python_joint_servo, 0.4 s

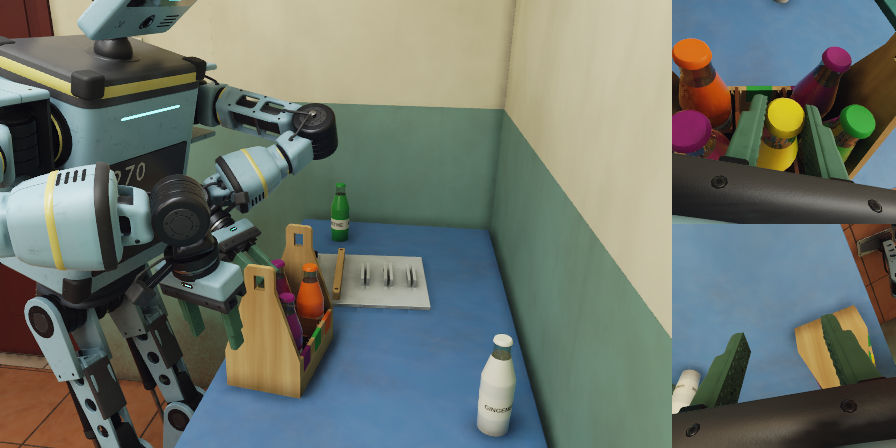R joints 97 63 -85 103 -83 80 -45, 462 -308 252, 2 25 -97, -100 10 0, 60. L joints 99 5 -122 129 17 -104 126, 368 0 193, 84 -12 -54, -14 -99 0, 29. Torso joints 491. Base. Camera 902 -921 697, -36 86 -35, 92 39 1
right.servo_j([1.700, 1.100, -1.484, 1.802, -1.442, 1.391, -0.789])
right.gripper.move(0.060)
left.servo_j([1.722, 0.088, -2.132, 2.259, 0.295, -1.809, 2.206])
left.gripper.move(0.029)
torso.move(0.491)
base.move(0.000, 0.000, 0.000)

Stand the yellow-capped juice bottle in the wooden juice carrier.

left.servo_j([1.699, 0.084, -2.156, 2.237, 0.269, -1.800, 2.213])
left.gripper.move(0.000)
